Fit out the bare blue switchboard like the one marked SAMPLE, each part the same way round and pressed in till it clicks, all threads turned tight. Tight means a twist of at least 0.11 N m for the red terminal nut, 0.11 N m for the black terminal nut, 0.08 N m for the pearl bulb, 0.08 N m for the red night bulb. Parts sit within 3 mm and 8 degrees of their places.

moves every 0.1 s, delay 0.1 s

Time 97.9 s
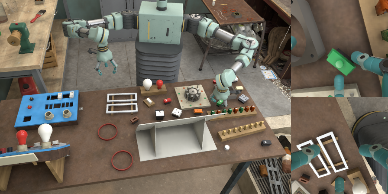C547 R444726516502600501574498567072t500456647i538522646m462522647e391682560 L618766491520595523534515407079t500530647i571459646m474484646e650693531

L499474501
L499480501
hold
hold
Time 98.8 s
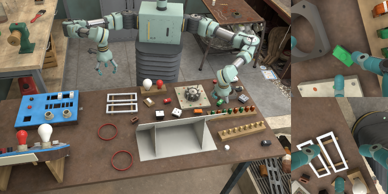C547 R444726516502600501574498567072t500456647i538522646m462522647e391682560 L618759491520595522529516406077t500530647i569460647m474485646e651690532

L500502501496547518500i490505500
L500503501494554519500i491505499
L500503501493557518500i491505499
L500503501492553515500i490506500
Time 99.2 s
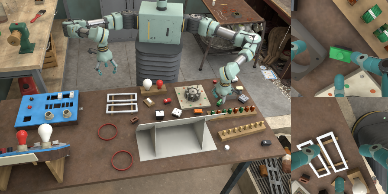C547 R444725516502600501574498567072t500456647i538522646m462522647e391682560 L618760491510599511478513403065t500529647i555468647m475485646e657690539

L499502501492545511500i489506500
L500500501494530507500i489507500
L499499501496517504500i490506500
Li490506500
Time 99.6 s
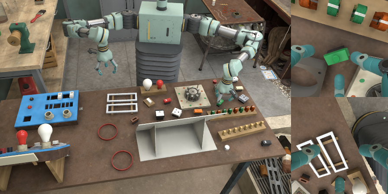C547 R444725516502600501574498567072t500456647i538522646m462522647e391682560 L618761490501600501437502422056t500529647i543475646m475485646e660691545

Li490506500
Li490506500
Li490506500
L500499501t500494498i494503498m507504498
